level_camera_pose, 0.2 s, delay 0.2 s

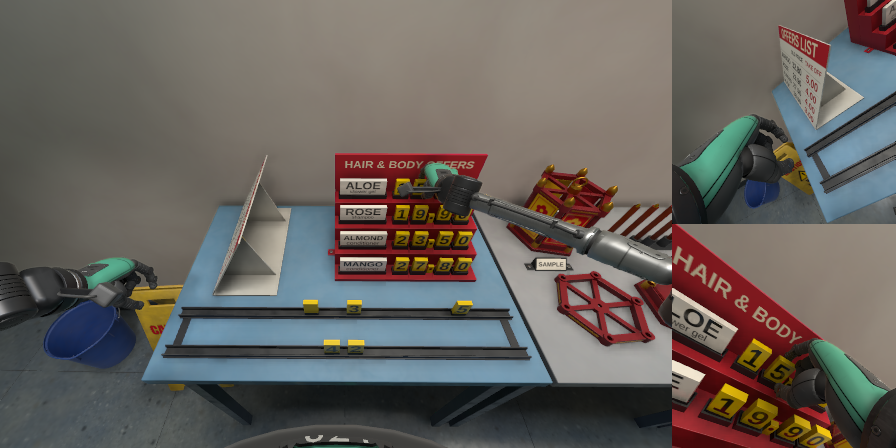R 236 470 574, 2 91 41, 9 -41 91, 6, tips 14 38 124, 22 82 126, 5 36 72, -10 40 66, -22 39 59. L -378 482 263, 0 100 0, 0 0 -100, 5, tips 15 -39 124, 21 -82 125, 6 -37 72, -10 -40 66, -22 -39 60. Base. Head 0 46. Camera 668, 0 72 69, 100 0 0
R559618394502591541509459591006t500500500i500500500m500500500r500500500l500500500 L406621316500600500500500400005t500500500i500500500m500500500r500500500l500500500 B500500500 E500500

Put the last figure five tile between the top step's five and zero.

R559617394502591541509459591005t500501500i500500499 Lt500499499r500499499
